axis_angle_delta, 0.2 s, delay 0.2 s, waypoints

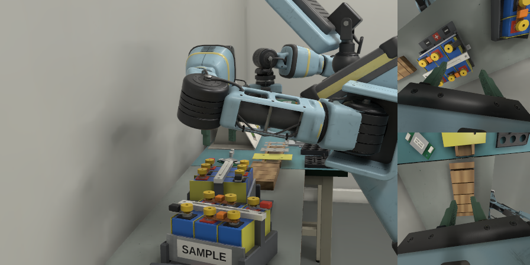R 455 -398 200, 0 1 -100, -95 -32 0, 32. L 447 92 226, 1 0 -100, 52 86 0, 76. Base. Camera -34 1432 511, 37 -91 -18, -93 -37 -2

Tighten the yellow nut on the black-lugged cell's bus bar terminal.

right position: 0.0 0.1 0.0
left position: -4.5 1.5 1.7; rotation: 0.00 0.00 1.00 7.0; gripper: 8.0
base: 0.0 0.0 0.0
